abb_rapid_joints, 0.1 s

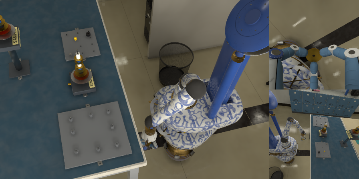R joints -74 38 -44 131 54 31 47, 339 198 337, 1 0 -100, 50 -87 1, 31, tips 0 -25 132, 21 10 133, -20 11 133. Torso joints 41. Base. Camera 658 949 2028, -16 -55 -82, -97 24 3
MoveAbsJ [-74.3,37.8,-44.3,131.0,54.1,31.3,47.2], vmax, fine, tool0;
g_MoveTo 31.4;
Set_thumb [0.0,-24.5,132.4];
Set_index [20.7,10.4,132.8];
Set_middle [-20.5,11.4,132.5];
Set_torso [41.2];
Set_base [0.0,0.0,0.0];

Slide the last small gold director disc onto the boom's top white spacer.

MoveAbsJ [-74.1,38.0,-44.0,130.9,54.5,31.1,46.9], vmax, fine, tool0;
g_MoveTo 16.3;
Set_thumb [0.0,-21.7,130.1];
Set_index [16.0,7.0,130.3];
Set_middle [-15.2,9.1,130.2];
Set_torso [47.5];
Set_base [-0.1,0.0,0.0];
